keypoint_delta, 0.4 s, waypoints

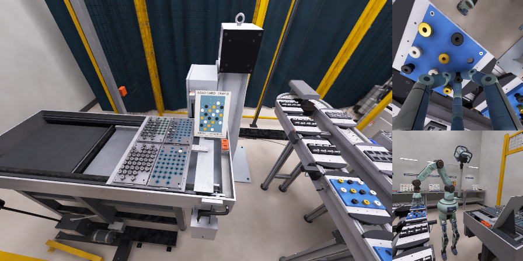R 659 585 78, 0 100 0, -1 0 100, 13, tips 0 -13 146, 13 8 146, -14 7 145. Base. Camera 626, 0 66 75, 100 0 0

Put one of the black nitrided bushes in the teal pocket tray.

R500488500500500513500500487t500514493i482489489m518490489 B500500500
